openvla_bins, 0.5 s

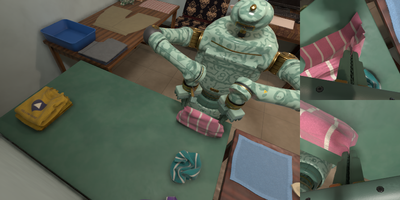R 170 21 811, -3 64 77, -97 15 -17, 2. L 335 94 756, -3 64 77, 28 74 -61, 2. Base. Camera 1541, 3 -64 -77

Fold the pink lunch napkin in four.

112 166 133 128 128 128 11 113 166 133 128 128 128 0 128 128 128
